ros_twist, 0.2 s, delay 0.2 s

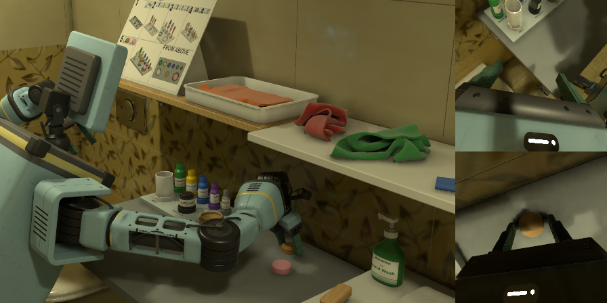R 646 -390 17, 32 -3 -95, -8 -100 1, 66. L 354 256 206, 35 -51 -79, -82 -58 0, 110. Base. Camera -514 -1551 832, 60 74 -31, 78 -63 0

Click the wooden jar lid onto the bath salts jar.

right_twist: {linear: {x: 0.000, y: 0.000, z: -0.002}, angular: {x: 0.00, y: 0.00, z: 0.00}}
right_gripper: {position: 0.038}
left_twist: {linear: {x: 0.000, y: 0.000, z: 0.000}, angular: {x: 0.00, y: 0.00, z: 0.00}}
left_gripper: {position: 0.110}
cmd_vel: {linear: {x: 0.000, y: 0.000}, angular: {z: 0.00}}
